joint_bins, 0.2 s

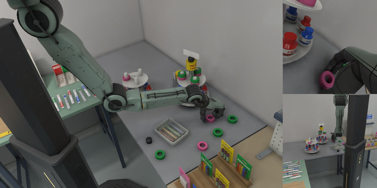R joints 52 16 70 14 -51 -23, 489 -439 21, 0 0 -100, 82 -57 0, 54, tips 19 19 149, 31 93 149, 8 93 149, -13 48 80. Torso joints 797. Base. Camera -360 -655 893, 63 47 -62, 50 -86 -14

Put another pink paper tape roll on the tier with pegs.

128 128 128 128 128 128 102 128 129 128 128 127 128 128 127 128 128 128 128 128 128 128 128
